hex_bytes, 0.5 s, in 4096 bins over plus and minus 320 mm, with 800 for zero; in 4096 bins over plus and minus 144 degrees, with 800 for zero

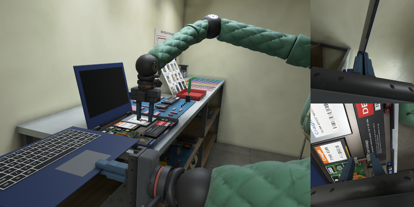R -27 278 902, 0 100 0, 93 0 -37, 39. L -99 254 456, -93 0 37, 0 -100 0, 3. Base. Camera 343, 1 23 97, 100 -6 0

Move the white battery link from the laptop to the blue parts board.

B2382A7F68018027FFFF27FD801800800800800FFF800800801
